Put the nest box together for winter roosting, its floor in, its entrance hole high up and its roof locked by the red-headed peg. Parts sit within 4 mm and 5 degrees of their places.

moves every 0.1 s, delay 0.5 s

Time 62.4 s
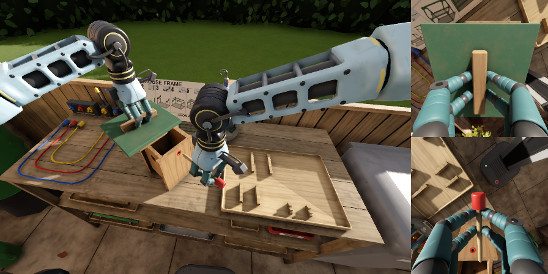C546 R502594310500600500434500425005t518489630i519510631m481510631r481490631e572509290 L446580351500600500575500434015t519516630i519484630m481484630r481516630e399539293 E504547

hold
hold
R502504501 L505498499
R500509504 L508500500
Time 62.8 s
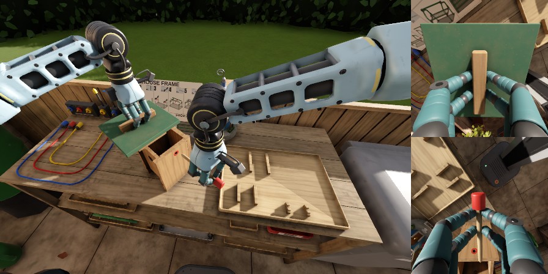C546 R501594310500600500434500425005t518489630i519510631m481510631r481490631e569509290 L445580351500600500575500434015t519516630i519484630m481484630r481516630e397539293 E504547

R499519509 L515502502
R500527514 L523504505
R500533518 L530505506501500501500
R499535520501501500500 L533506506
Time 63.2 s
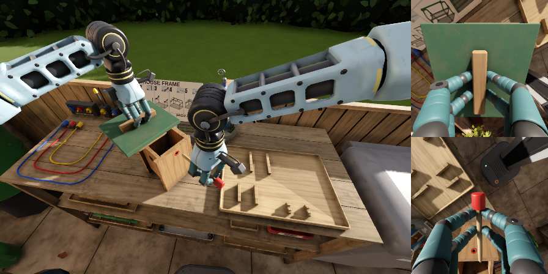C546 R501594310500600500434500425005t518489630i519510631m481510631r481490631e569510290 L445580351499600500575500434015t519516630i519484630m481484630r481516630e397539293 E504547

R495532518 L529507505
R491526516 L522509503
R490518511 L513509501
R492512508 L507507500
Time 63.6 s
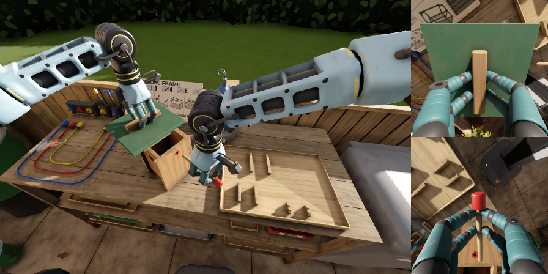C546 R501600314500600499434499425005t518489630i519510631m481510631r481490631e568512293 L450581352499600500575500434015t519516630i519484630m481484630r481516630e400539295 E504547

R495506504 Lt500480491
L502501498
hold
hold
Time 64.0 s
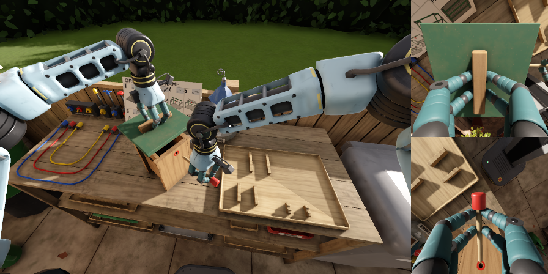C546 R498610320500600500433500425005t518489630i519510631m481510631r481490631e563519296 L458584354498600500575501434015t519516630i519484630m481484630r481516630e405539299 E504547

hold
hold
L500499499
L500501499
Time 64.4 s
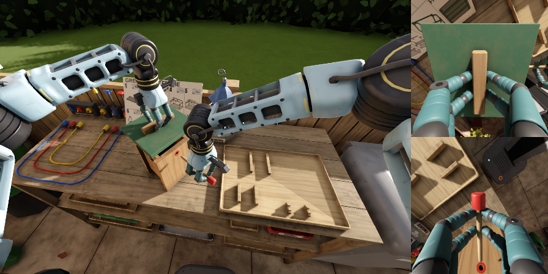C546 R496612322500600500433500425005t518489630i519510631m481510631r481490631e560521298 L459586355499600500575501434015t519516630i519484630m481484630r481516630e406540300 E504547

L500504499
Ri500489496m500487494 L500506498
L500509498
L501512498
L501516499
L501519499
